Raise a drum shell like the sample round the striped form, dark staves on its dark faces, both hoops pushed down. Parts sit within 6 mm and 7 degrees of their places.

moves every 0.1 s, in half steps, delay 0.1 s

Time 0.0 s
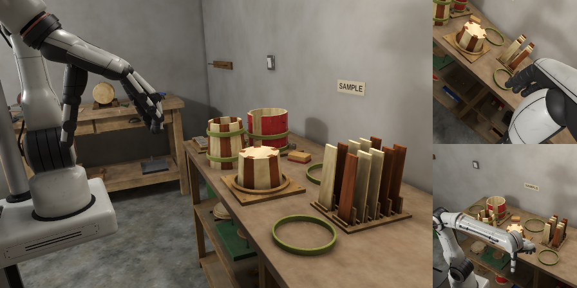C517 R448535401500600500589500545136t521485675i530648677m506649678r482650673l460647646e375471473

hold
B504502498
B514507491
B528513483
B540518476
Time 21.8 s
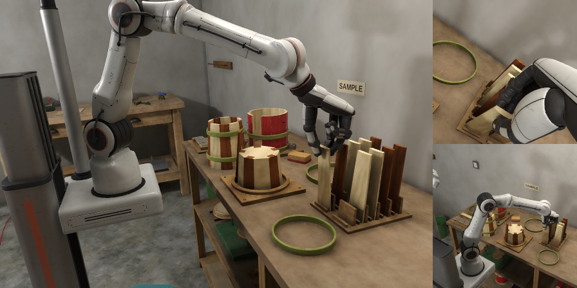C517 R572573462500600501596500529013t521549677i534583678m509584678r486557593l470556584e448476475

Rt500505500i500494500m500495500
Rt500501499i500498499m499500500
Rt501507497i499497498m499499498r500500499l500500499
Rt501512496i498495498m499496498r500500496l500500496
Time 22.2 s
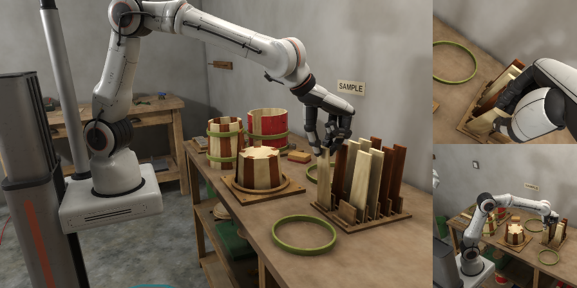C517 R572573462500600501596500529008t521550677i534579678m509581678r486557593l470556584e448476475

Rt502515495i498493497m500494497l501500496
R498494500r500500496l501501496
R498478500r500500496l501501496
R496456500i499493498r500500496
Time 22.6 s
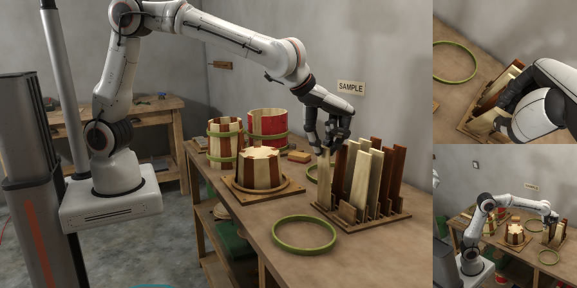C517 R572573462500600501596500529006t521553676i533579678m509581677r486557589l470556580e448476475

R494434500498500500500t501513496r500501496l500501497
R488424498r500501496l500501497
R464446495500502500500
R440476492500506502500r499501496l500501497
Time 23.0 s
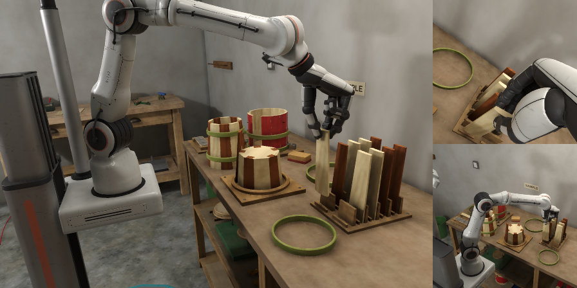C517 R570559462501600500596499529006t521553676i534579678m509581677r486558584l470558576e444475477

R432494506500512502500
R437500520500520502500
R443502528500522502500r500502499l500501499
R451502526500520502500
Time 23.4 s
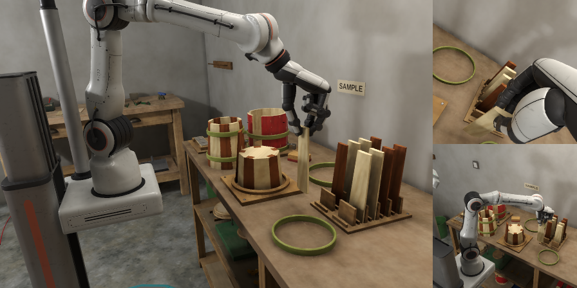C517 R556558464500600500598500518006t521553676i534579678m509581677r486558581l469559573e430471481

R453502526500520504500
R453502526498518504500r499502499
R447502530498516504500
R439504536500514504500
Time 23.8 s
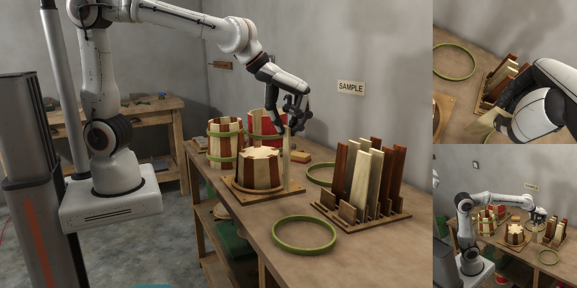C517 R546559470499600500600501503006t521553676i534579678m509581677r486561580l469560573e418469485

R425506544500512504500
R412506551500508504500
R404508555500502504500
R404508557500492504500
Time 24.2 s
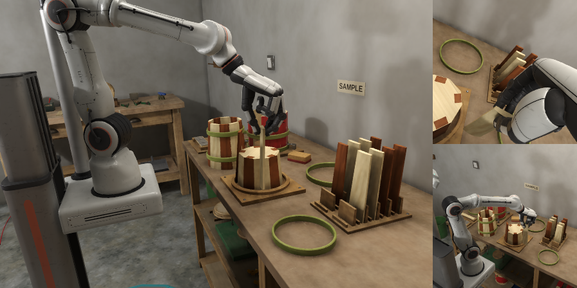C517 R529560480498600500600502495006t521553676i534579678m509581677r485561580l469560573e400470488

R412508563502478506500
R422508571502468508500
R436510572502464506500
R454508567502466506500
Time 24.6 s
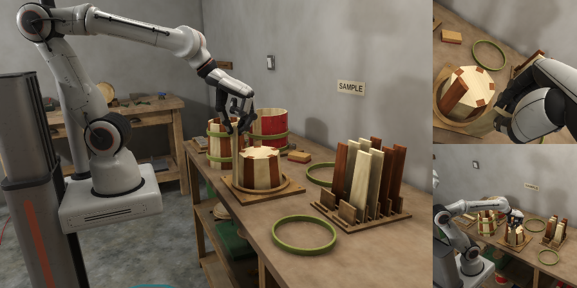C517 R510563494496600498599505512006t521553676i534579678m509581677r485561580l469560573e381475487

R490506556502474504500
R523506543502482504500
R535506527
R532506515504496502500
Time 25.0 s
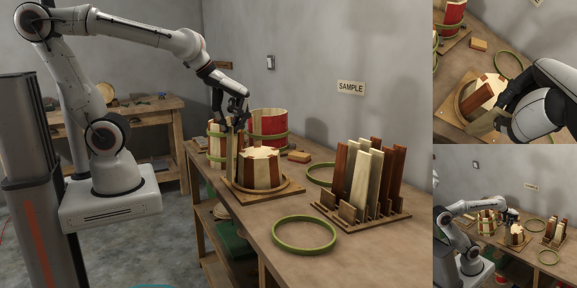C517 R509564504494600497596507528006t521553676i534579678m509581677r485561580l469560572e381475484

R520502505
R508498500502500498500
hold
hold
